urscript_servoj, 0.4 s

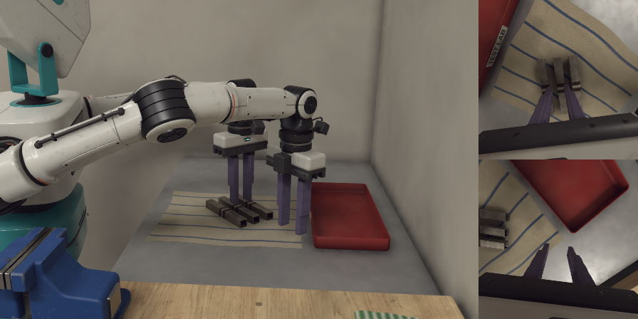R joints 116 12 -124 56 -53 83 7, 587 -133 58, 0 0 -100, 46 -89 -1, 44. L joints 97 18 -84 79 -85 99 -2, 508 68 44, 0 0 -100, -89 -45 0, 28. Torso joints 253. Base. Camera 334 -1080 505, 14 94 -30, 99 -15 0
servoj([2.0161, 0.2087, -2.1591, 0.9740, -0.9308, 1.4550, 0.1149]) # right
rq_move(168) # right
servoj([1.6845, 0.3164, -1.4654, 1.3760, -1.4921, 1.7281, -0.0273]) # left
rq_move(199) # left
set_torso([0.253])
set_base([0.000, 0.000, 0.0000])

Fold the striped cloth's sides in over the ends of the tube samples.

servoj([1.6839, 0.3155, -1.4631, 1.3935, -1.4872, 1.7298, -0.0081]) # left
rq_move(200) # left
set_base([0.000, 0.000, 0.0001])
